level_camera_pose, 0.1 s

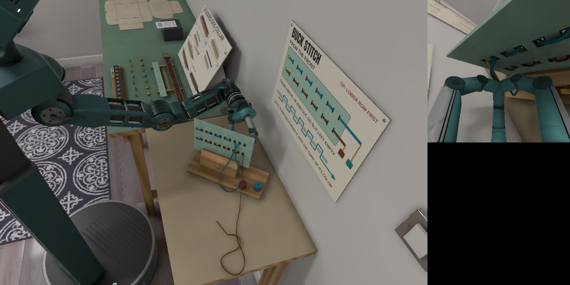R 150 738 660, 23 54 -81, -25 84 48, 0, tips 0 -7 137, 8 4 137, -7 4 137. Base. Camera 889, 3 74 67, 100 -4 0
R538685415523554419475584548000t500500500i500500500m500500500 B500500500

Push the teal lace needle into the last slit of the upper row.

R537681415523554419475584548000t500502499i496498497m504498497
